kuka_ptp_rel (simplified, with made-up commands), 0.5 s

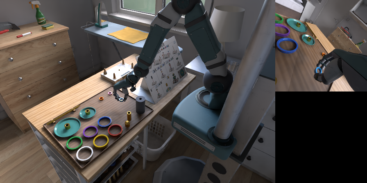R joints -22 25 134 -16 0, 474 186 885, 0 0 -100, 92 38 0, 19, tips 15 29 124, 24 62 125, 6 63 125. Torso joints 636. Base. Camera -139 668 1534, 56 -56 -61, -71 -71 0

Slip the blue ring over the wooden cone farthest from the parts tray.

PTP_REL {A1 7.21, A2 3.42, A3 -17.65, A4 14.39, A5 0.07}
GRIP(3.9)
